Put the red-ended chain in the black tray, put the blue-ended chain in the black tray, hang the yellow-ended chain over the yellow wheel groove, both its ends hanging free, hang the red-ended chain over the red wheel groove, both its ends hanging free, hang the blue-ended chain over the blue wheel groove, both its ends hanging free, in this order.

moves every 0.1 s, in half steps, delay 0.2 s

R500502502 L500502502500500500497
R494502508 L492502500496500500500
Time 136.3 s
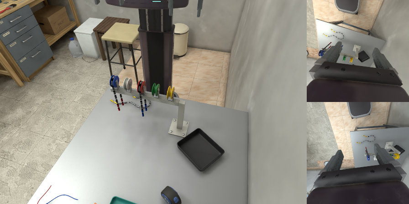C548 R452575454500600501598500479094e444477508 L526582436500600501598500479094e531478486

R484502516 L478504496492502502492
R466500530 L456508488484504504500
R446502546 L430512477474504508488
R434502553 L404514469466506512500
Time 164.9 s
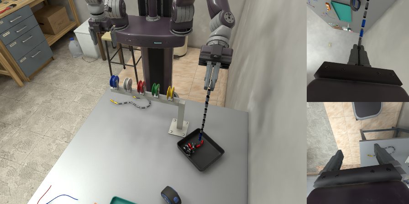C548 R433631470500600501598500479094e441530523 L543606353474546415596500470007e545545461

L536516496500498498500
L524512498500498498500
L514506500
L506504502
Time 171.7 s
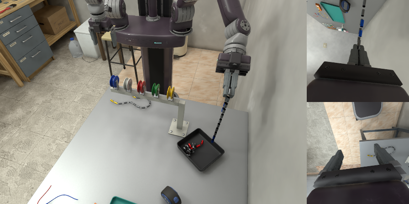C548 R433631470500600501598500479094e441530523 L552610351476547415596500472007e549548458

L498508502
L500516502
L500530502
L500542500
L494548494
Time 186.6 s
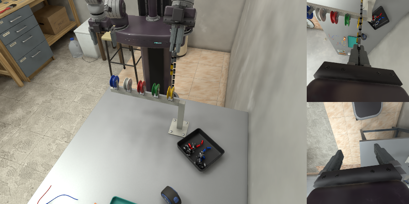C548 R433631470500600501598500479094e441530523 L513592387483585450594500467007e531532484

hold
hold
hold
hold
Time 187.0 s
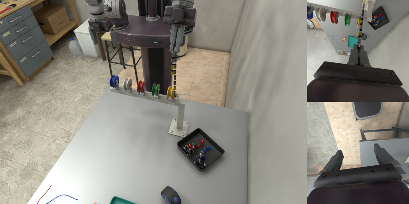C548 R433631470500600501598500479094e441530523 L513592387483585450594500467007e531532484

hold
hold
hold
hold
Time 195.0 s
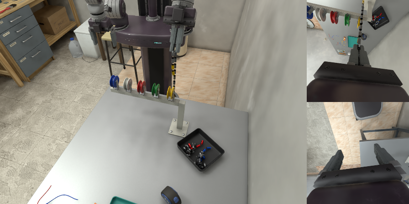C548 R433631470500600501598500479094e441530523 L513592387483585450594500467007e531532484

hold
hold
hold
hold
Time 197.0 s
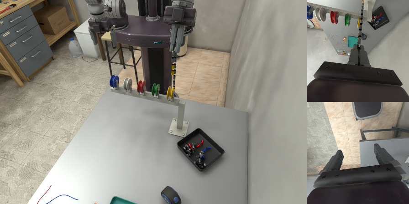C548 R433631470500600501598500479094e441530523 L513592387483585450594500467007e531532484

hold
hold
hold
hold
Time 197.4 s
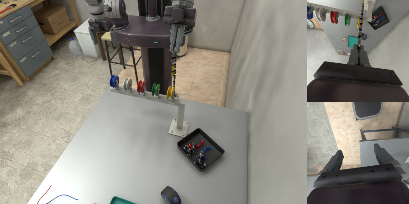C548 R433631470500600501598500479094e441530523 L513592387483585450594500467007e531532484

hold
hold
hold
hold
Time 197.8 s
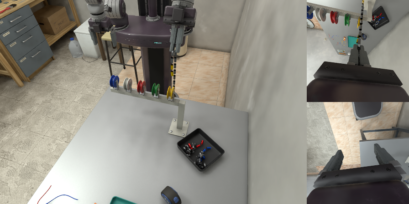C548 R433631470500600501598500479094e441530523 L513592387483585450594500467007e531532484

hold
hold
hold
hold
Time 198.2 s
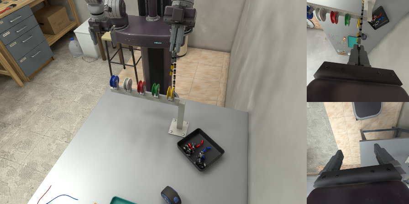C548 R433631470500600501598500479094e441530523 L513592387483585450594500467007e531532484

hold
hold
hold
hold
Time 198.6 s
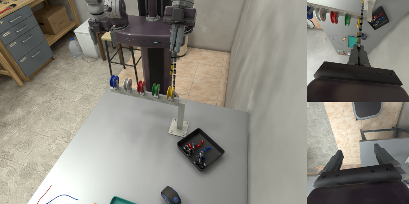C548 R433631470500600501598500479094e441530523 L513592387483585450594500467007e531532484

hold
hold
hold
hold
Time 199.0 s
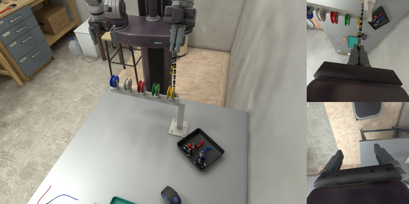C548 R433631470500600501598500479094e441530523 L513592387483585450594500467007e531532484

hold
hold
hold
hold
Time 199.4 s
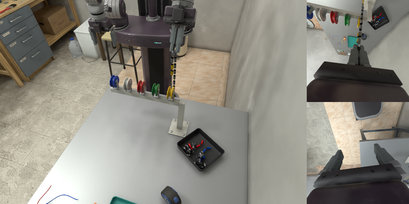C548 R433631470500600501598500479094e441530523 L513592387483585450594500467007e531532484

hold
hold
hold
L498502498
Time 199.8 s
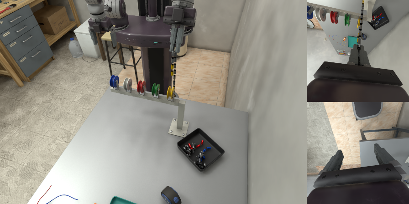C548 R433631470500600501598500479094e441530523 L513592387483585450594500467007e531532484

L496502492
L494500482
L490500472
L486502462
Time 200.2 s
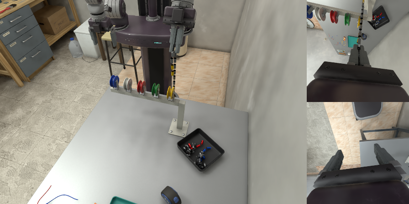C548 R433631470500600501598500479094e441530523 L512592385483585450594500467007e530533482

L484504456
L484512454
L484524452
L484542454500498500500
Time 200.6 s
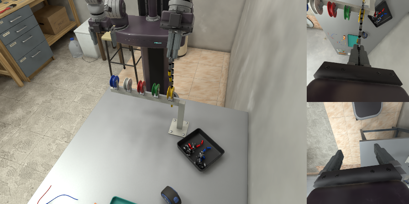C548 R433631470500600501598500479094e441530523 L509593376483585450594500467007e529537472

L484558460
L488572468502498500500
L492582478506498498500
L496586488510500496500
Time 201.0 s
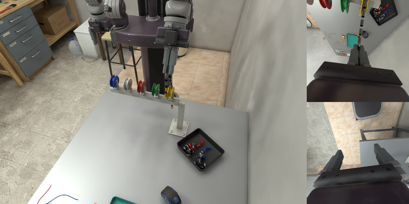C548 R433631470500600501598500479094e441530523 L506603366483586451595500468007e526544461

L500584498512500496500
L502580504514500496500
L502576508516500494500
L502566508514500494500
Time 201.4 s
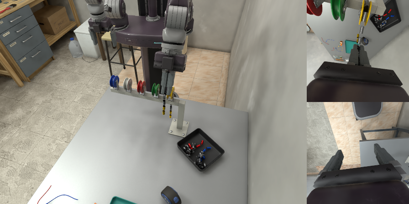C548 R433631470500600501598500479094e441530523 L505622364486590459595500468007e524552453

L502554506512500496500
L500536506508500498500
L500520504
L500510504
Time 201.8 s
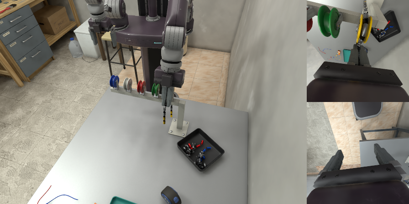C548 R433631470500600501598500479094e441530523 L505635365489594469595500468007e523557447

L500504502500500500500
L500500502
hold
hold
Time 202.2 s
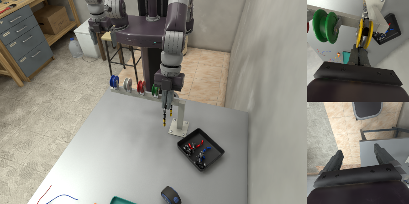C548 R433631470500600501598500479094e441530523 L505637365489595469595500468007e523558447

hold
hold
hold
hold
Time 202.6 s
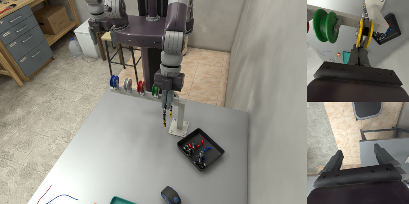C548 R433631470500600501598500479094e441530523 L505636365489595469595500468007e523558447

hold
hold
hold
hold
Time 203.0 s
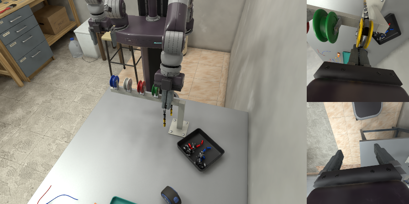C548 R433631470500600501598500479094e441530523 L505636365489595469595500468007e523558447

hold
hold
hold
hold
